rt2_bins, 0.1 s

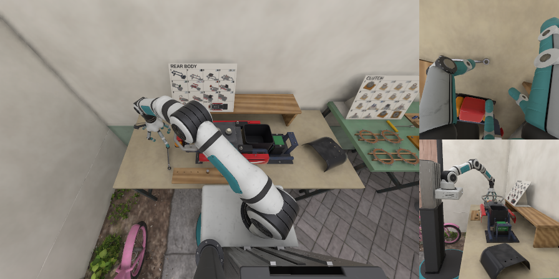R 532 507 165, 3 -3 -100, 80 -60 5, 86, tips 0 -54 146, 113 -37 129, 29 41 147, -29 40 146, -110 -36 131. Base. Head 0 57. Camera 13 190 906, 54 0 -84, 0 -100 0

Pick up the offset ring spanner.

0 127 129 120 128 128 128 150 128 131 127 128 128 128 126 126 125 130 125 125 128 128 128 128 128 128 128 128
